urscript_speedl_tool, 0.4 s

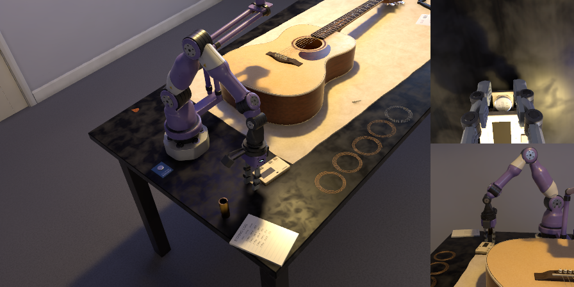R -16 916 844, -14 98 -11, -60 0 80, 24. Camera 934, -9 66 74, 99 13 0

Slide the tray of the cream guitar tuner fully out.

speedl(in_tool([0.013, 0.000, 0.001, 0.00, 0.00, 0.00]), a=5)
rq_move(211)
